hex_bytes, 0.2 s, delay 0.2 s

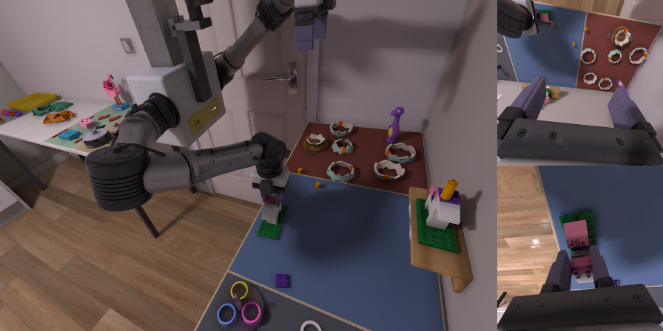R -3 512 487, 0 100 0, 94 0 -35, 30. L 136 134 638, 0 100 0, 48 0 88, 94. Base. Camera 601, -9 62 78, 99 15 0

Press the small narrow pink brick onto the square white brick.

800800839800800800FFF800800800800800800000800800800
